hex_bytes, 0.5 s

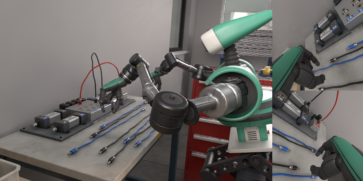R 121 288 1373, 11 96 26, -76 -8 65, 16, tips 15 25 124, 15 68 125, 7 44 74, -10 40 66, -21 39 59. L -96 288 934, -6 97 -23, 99 3 -15, 15, tips 16 -26 124, 15 -67 125, 6 -44 74, -9 -41 66, -21 -39 60. Base. Camera 413, 1 21 98, 100 -5 0

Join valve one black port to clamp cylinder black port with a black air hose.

9603CF8C58063FE6F5D5D80080080080080080080080080080080080080080080040DA01A6F8153A1876D84800800800800800800800800800800800800800800800800800800
